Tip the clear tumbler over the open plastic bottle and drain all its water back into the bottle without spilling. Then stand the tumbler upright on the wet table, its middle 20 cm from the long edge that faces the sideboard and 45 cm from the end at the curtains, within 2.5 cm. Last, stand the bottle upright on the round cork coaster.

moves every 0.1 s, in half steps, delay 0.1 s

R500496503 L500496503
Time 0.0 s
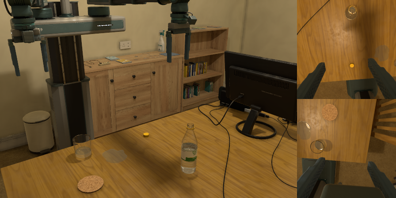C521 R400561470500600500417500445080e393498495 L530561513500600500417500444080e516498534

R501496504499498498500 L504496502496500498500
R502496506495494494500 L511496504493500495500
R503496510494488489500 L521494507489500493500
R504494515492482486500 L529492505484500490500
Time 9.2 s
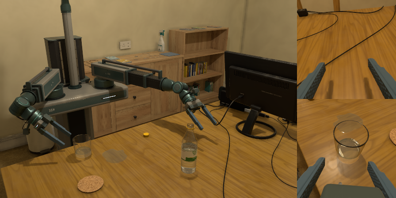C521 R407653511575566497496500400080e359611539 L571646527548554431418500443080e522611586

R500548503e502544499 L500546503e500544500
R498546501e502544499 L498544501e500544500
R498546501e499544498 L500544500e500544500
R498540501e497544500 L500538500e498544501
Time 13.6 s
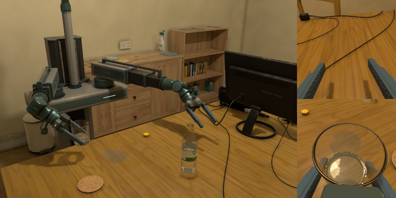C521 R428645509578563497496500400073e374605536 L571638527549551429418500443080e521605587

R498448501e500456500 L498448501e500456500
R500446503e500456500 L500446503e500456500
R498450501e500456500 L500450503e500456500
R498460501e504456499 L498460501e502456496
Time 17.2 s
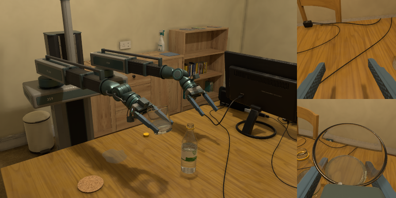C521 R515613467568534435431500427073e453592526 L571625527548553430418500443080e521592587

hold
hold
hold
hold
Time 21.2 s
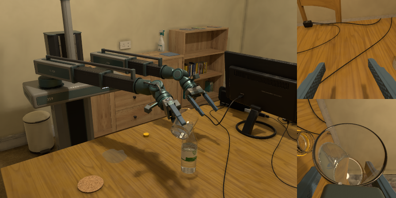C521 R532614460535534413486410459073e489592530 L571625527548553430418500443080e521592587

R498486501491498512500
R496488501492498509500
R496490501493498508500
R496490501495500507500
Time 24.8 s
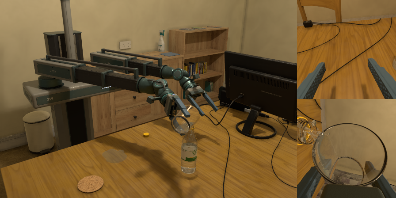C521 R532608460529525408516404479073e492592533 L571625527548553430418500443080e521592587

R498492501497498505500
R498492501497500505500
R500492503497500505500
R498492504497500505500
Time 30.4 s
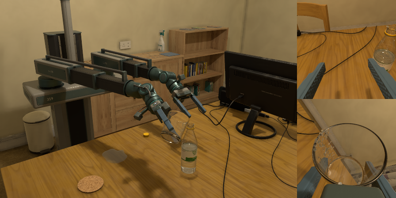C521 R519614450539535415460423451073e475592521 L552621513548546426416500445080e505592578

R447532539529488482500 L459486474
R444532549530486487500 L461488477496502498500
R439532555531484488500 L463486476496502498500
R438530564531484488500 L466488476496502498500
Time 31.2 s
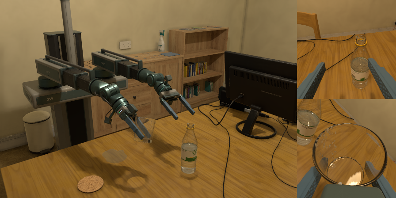C521 R494628476563557448465461415073e437592528 L538617502549540422415500447080e492592571

R429518581529482495500 L476490486496502498500
R429514581529482495500 L477490487
R429510581528482496500 L480492488
R433506576525482496500 L483494491499500498500
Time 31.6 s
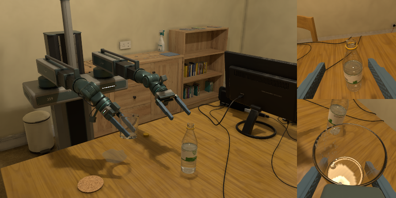C521 R479631493572563469476481405073e419592533 L533616499548539421415500448080e489592569

R436502571523484497500 L487494493
R446500560520486497500 L489494496499502498500
R456500550516490498500 L492494496
R466500537512492499500 L493496498497500500500
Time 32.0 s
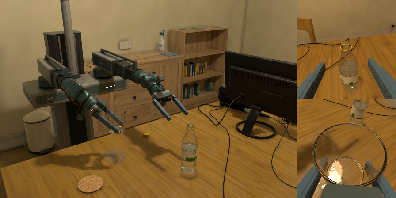C521 R467632506576564486486495401073e406592537 L531616497548538421414500448080e487592568

R475498527509494498500 L496496498
R486498514
L498496501
hold
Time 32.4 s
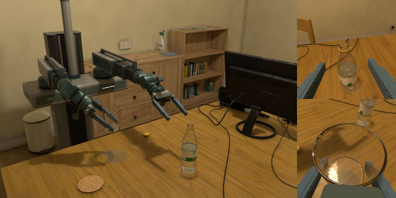C521 R463632509577564491488499401073e403592538 L530616497548537421415500448080e487592568

hold
R498500501 L500500503
R498510501e500512500 L500510503e500512500
R500522503e500526500 L498522501e500526500
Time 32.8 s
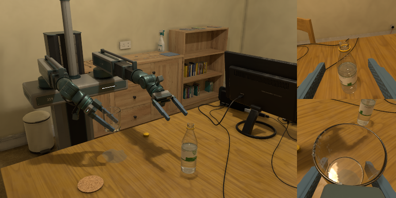C521 R463633509576564491488499401073e403593538 L530617497548537421415500448080e487593568

R500536503e502536499 L498536501e502536499
R498548501e503544498 L498548501e502544499
R498554501e506546498 L500554503e502546496
R498552501e504544499 L498552501e503544498
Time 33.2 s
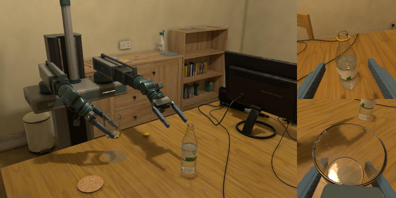C521 R464643509576565491488499401073e404602538 L530626497548538421415500448080e487602568

R500550503e503544498 L498548501e502544499
R498546501e502544499 L498544501e502544499
R498546501e499544498 L500544503e502544499
R498544501e499544498 L500546503e502544499
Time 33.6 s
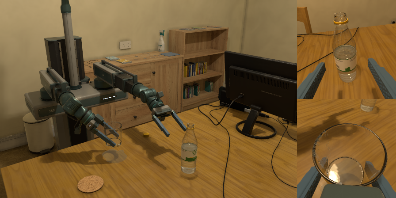C521 R463653509575565491488499401073e404612538 L530637497548539421415500448080e487612568

R498546501e502544499 L498546501e502544499
R498546501e502544499 L498546501e502544499
R498544501e500544500 L498542501e500544500
R500534503e496544501 L500534503e500544503
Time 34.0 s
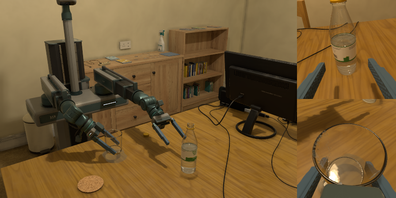C521 R463663509576565491488499401073e404622538 L530646497548538421415500448080e487622568

R498520501e497530500 L500520503e500530503
R498506501
L500496500
hold
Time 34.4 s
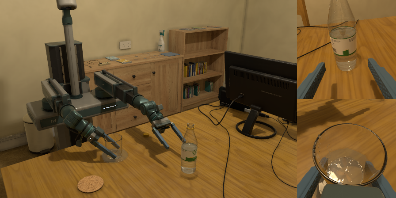C521 R464666509577564491488500401073e403626538 L530649497548537421415500448080e487626568

hold
hold
R498500501500500500510 L505498493
L514498482
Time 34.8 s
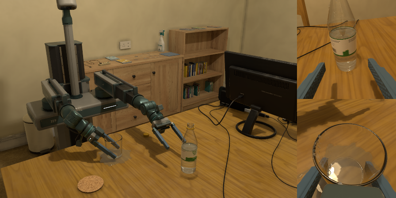C521 R464666509577563491488500401073e403626538 L531649496548537421415500448080e487626567

L522496467
L528496458
L531498455
L531496455
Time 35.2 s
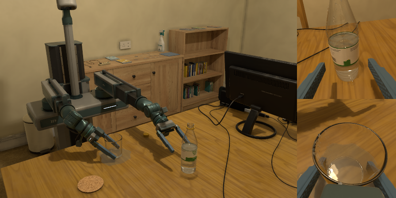C521 R463666509577564491488500401080e403626538 L536650488548537421415500448080e493626559

L528496458
R497496502 L525496460
R485496504 L520496467
R470496503 L516494472
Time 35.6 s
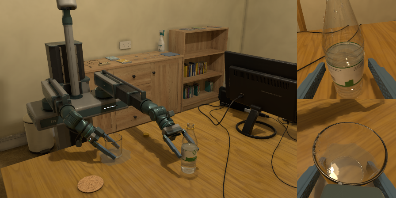C521 R462666510577564491488500401080e402626538 L542650479548537421415500448080e498626550

R451496506 L512494480
R436496509 L507496487500500500496
R426498512 L503496495
R422498511
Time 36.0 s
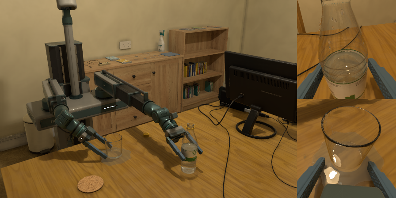C521 R449666511577563491488500401080e391626541 L544650475548537421415500448076e500626546

R435498508 L501496502500500500496
R454498506
R475498504 L498496501500500500496
L498496501
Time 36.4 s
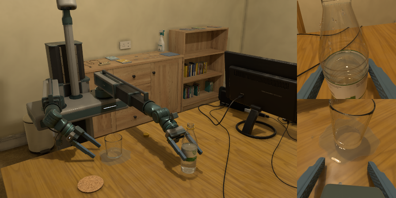C521 R439666512577563491488500401080e383626543 L544650475548537421415500448068e501626546

L498496501500500500496
hold
L498496501500500500496
hold
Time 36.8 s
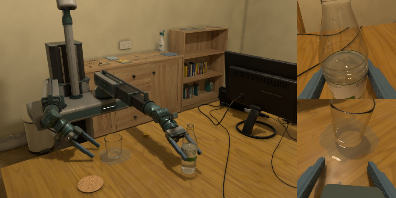C521 R439666512577564491488500401080e383626543 L544649475548537421415500448063e500626546

L498496501500500500496
hold
L498496501500500500496
hold
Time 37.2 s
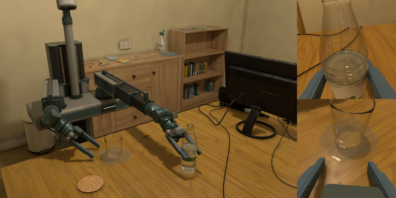C521 R439666512577564491488500401080e383626543 L544649475548537421415500448062e500626546

hold
R501494502e503494500 L498492501e502494499
R501480502e503480500 L498478501e502480499
R498462501e500466500 L500460503e503466500
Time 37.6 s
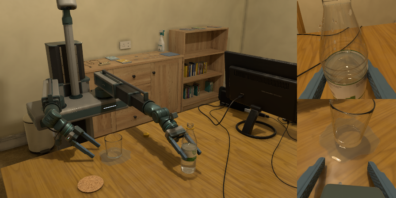C521 R439665512576564491488500401080e383625543 L544648475548537421415500448062e500625546

R497448502e498458501 L500448503e501458502
R500444503e498456501 L500442503e501456502
R500446503e500456500 L500444503e501456502
R498456501500500503500e503456498 L500454503e502456499
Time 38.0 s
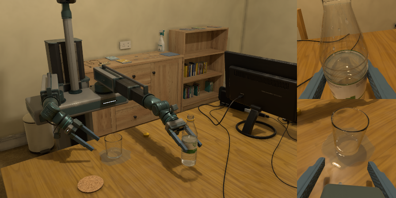C521 R439654513577563491488500401080e382615543 L544638475548536420415500448062e500615546

R498472501e503470498 L498470501e503470498
hold
hold
hold
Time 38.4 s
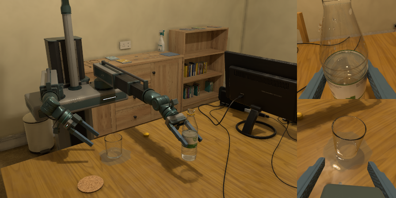C521 R439651512576564491488499401080e383611543 L544634475548537421415500448062e500611546

L500496503
hold
R499496498 L493496498
R496496495500502500500 L481496489500502500500
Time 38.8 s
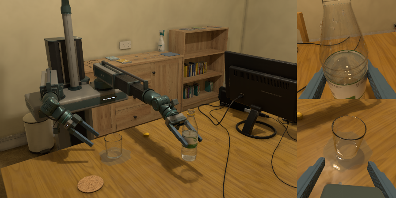C521 R439651512576564491488499401080e383611543 L544634475548537421415500448062e500611546

R491496492500506500500 L463494478
R487496487500510500500 L447494471500502500500
R480496478500514500500 L430494463500504500500
R471496467500520500500 L415496457500506500500
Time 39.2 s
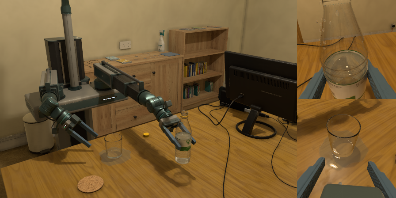C521 R436651509576564485481500402080e381611543 L533634468547537420413500450062e492611541

R463496460500526500500 L404496456500506500500
R459498454500528500500 L398494458500506500500
R452498451500530500500 L398494464500506500500
R446496451500532500500 L396496468500506500500
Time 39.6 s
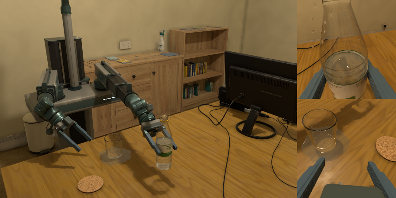C521 R427651499571564471462500408080e376611542 L512634459543537418411500454062e475611534

R442496452498534501500 L395496473500506500500
R439496451498534501500 L393496477500506500500
R439498454500532500500 L392494483500506500500
R438498457500532500500 L392494488500506500500
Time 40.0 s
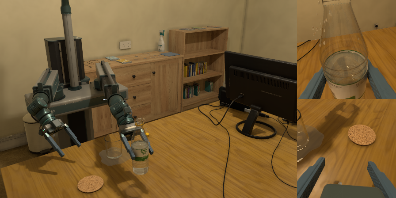C521 R414651488562564454440500420080e371611542 L489634453540537416410500457062e458611530

R440496463500530500500 L393496493500506500500
R444496468500526500500 L392496498500506500500
R451496473498522501500 L396496503500506500500
R462496481498518501500 L402496505500506500500
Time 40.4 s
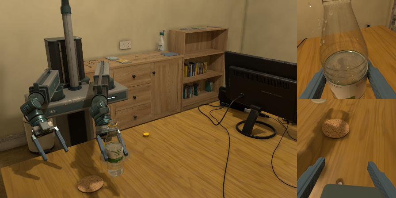C521 R402651480552564443426500433080e367611542 L465634452536537414408501461062e440611531

R474496490500512500500 L415496508500506500500
L427496511
L442496510498504501500
L458496508
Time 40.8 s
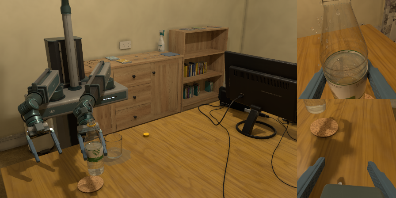C521 R399651479549564440422500437080e365611542 L449634453533536413407500464062e427611533

L475496507500502500500
hold
hold
hold
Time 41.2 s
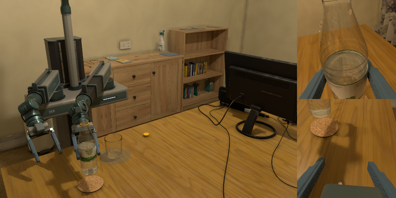C521 R399651479549564440422500437080e366611542 L446634454533536413406500465062e425611534

hold
hold
L502496503
hold
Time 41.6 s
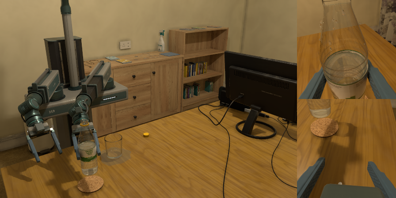C521 R399651479549564440422500437080e366611542 L446634454533537413406500465062e425611534

L501496504
hold
hold
R501498504
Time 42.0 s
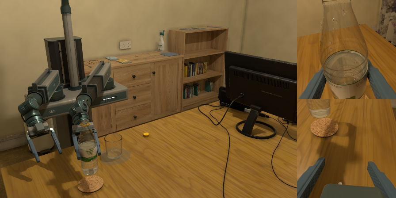C521 R399651479549564440422500437080e366611542 L446634454533537413406500465062e425611534

R501506504e501510502 L500506503e500510500
R500524503e501526502 L500522503e500526500
R500540500e502540499 L500538503e499540498
R501548502e503544498 L500546503e499544498
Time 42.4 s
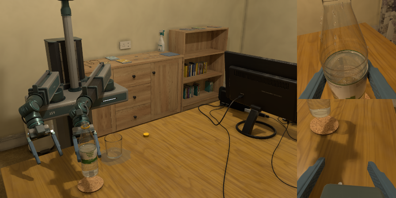C521 R399656479548564441422500437080e366616542 L446639454533537413406500465062e425616534

R500546503e503544500 L500546503e499544498
R500538503e500544503 L500538503e500544500
R500524503e500530503 L500522503e500530500
hold
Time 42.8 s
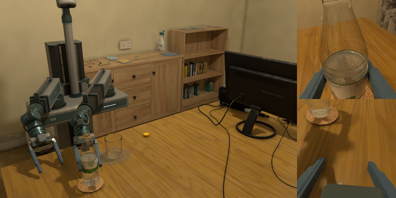C521 R399665479549564441422500437080e366625542 L446648454533536413406500465062e425625534

L501496504
hold
hold
hold
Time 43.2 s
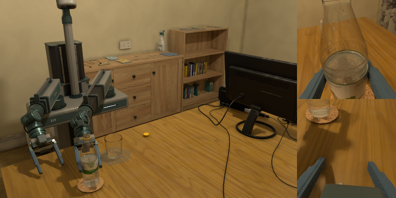C521 R399665479549564441422500437080e366625542 L446648454533537413406500465062e425625534

L501498502500500500518
hold
hold
hold
